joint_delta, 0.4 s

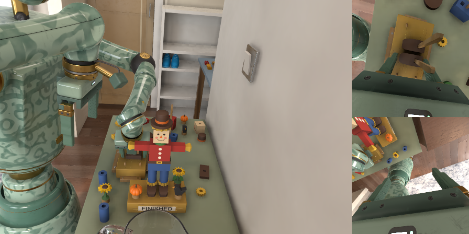R joints 139 58 -105 125 -98 118 -154, 361 -243 324, -9 0 -100, 0 -100 0, 110. L joints 90 1 -104 88 126 -124 52, 409 25 57, -7 41 -91, 98 17 0, 66. Torso joints 270. Base. Camera 604 -717 635, -7 88 -48, 99 12 8

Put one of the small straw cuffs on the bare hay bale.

L513493501499516497504500 B500500500
